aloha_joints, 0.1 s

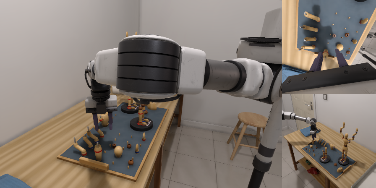R joints -55 101 100 108 81 77 11, 720 15 138, -1 -2 -100, -88 -48 2, 41. Torso joints 669. Base. Camera 395 523 486, 30 -89 -34, -94 -33 1
[-0.959, 1.765, 1.738, 1.877, 1.412, 1.348, 0.191, 0.37, 0.669, 0.000, 0.000, 0.000]

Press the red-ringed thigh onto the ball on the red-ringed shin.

[-1.016, 1.745, 1.772, 1.862, 1.446, 1.325, 0.238, 0.37, 0.669, 0.000, 0.000, 0.000]
